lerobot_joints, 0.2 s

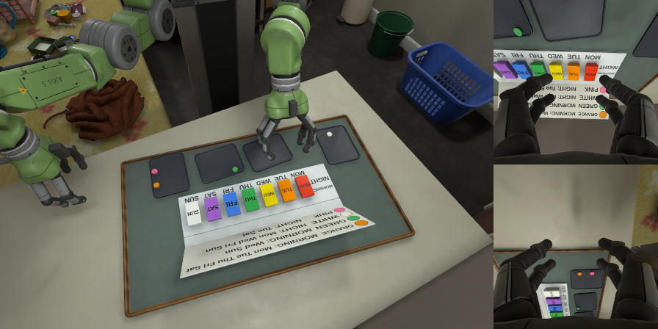R joints 30 0 89 27 112 157 -100, 478 -430 136, 0 0 -100, -100 -3 0, 70, tips 18 -43 147, 18 43 147, -18 43 147, -18 -43 147. L joints -22 -13 56 96 106 152 44, 498 70 136, 43 0 -90, -2 100 -1, 70, tips 18 43 146, 18 -43 147, -18 -43 147, -18 43 147. Torso joints 634. Base. Camera 810 -107 666, -48 12 -87, 23 97 0
{"right_j1.pos": 30.3, "right_j2.pos": 0.1, "right_j3.pos": 89.4, "right_j4.pos": 26.7, "right_j5.pos": 112.4, "right_j6.pos": 156.8, "right_j7.pos": -99.8, "right_grip.pos": 56, "right_thumb_x.pos": 18.4, "right_thumb_y.pos": -43.4, "right_thumb_z.pos": 146.7, "right_index_x.pos": 18.4, "right_index_y.pos": 42.7, "right_index_z.pos": 146.7, "right_middle_x.pos": -18.4, "right_middle_y.pos": 42.9, "right_middle_z.pos": 146.8, "right_ring_x.pos": -18.4, "right_ring_y.pos": -42.7, "right_ring_z.pos": 146.9, "left_j1.pos": -22.5, "left_j2.pos": -13.0, "left_j3.pos": 56.1, "left_j4.pos": 95.5, "left_j5.pos": 106.3, "left_j6.pos": 151.5, "left_j7.pos": 44.2, "left_grip.pos": 56, "left_thumb_x.pos": 18.5, "left_thumb_y.pos": 43.2, "left_thumb_z.pos": 146.3, "left_index_x.pos": 18.4, "left_index_y.pos": -43.3, "left_index_z.pos": 146.6, "left_middle_x.pos": -18.4, "left_middle_y.pos": -43.2, "left_middle_z.pos": 146.6, "left_ring_x.pos": -18.4, "left_ring_y.pos": 43.3, "left_ring_z.pos": 146.6, "t1.pos": 634.1, "forward.pos": 0.0, "left.pos": 0.0, "turn_left.pos": 0.0}

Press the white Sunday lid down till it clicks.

{"right_j1.pos": 30.3, "right_j2.pos": 0.1, "right_j3.pos": 89.3, "right_j4.pos": 26.7, "right_j5.pos": 112.3, "right_j6.pos": 156.8, "right_j7.pos": -99.8, "right_grip.pos": 56, "right_thumb_x.pos": 18.4, "right_thumb_y.pos": -43.3, "right_thumb_z.pos": 147.3, "right_index_x.pos": 18.4, "right_index_y.pos": 43.0, "right_index_z.pos": 146.7, "right_middle_x.pos": -18.4, "right_middle_y.pos": 42.7, "right_middle_z.pos": 147.1, "right_ring_x.pos": -18.4, "right_ring_y.pos": -43.4, "right_ring_z.pos": 147.0, "left_j1.pos": -21.4, "left_j2.pos": -14.5, "left_j3.pos": 57.1, "left_j4.pos": 96.0, "left_j5.pos": 106.0, "left_j6.pos": 152.1, "left_j7.pos": 42.9, "left_grip.pos": 56, "left_thumb_x.pos": 18.5, "left_thumb_y.pos": 42.9, "left_thumb_z.pos": 146.3, "left_index_x.pos": 18.4, "left_index_y.pos": -43.3, "left_index_z.pos": 146.3, "left_middle_x.pos": -18.4, "left_middle_y.pos": -42.8, "left_middle_z.pos": 146.6, "left_ring_x.pos": -18.4, "left_ring_y.pos": 42.9, "left_ring_z.pos": 146.6, "t1.pos": 634.1, "forward.pos": 0.0, "left.pos": 0.0, "turn_left.pos": 0.0}
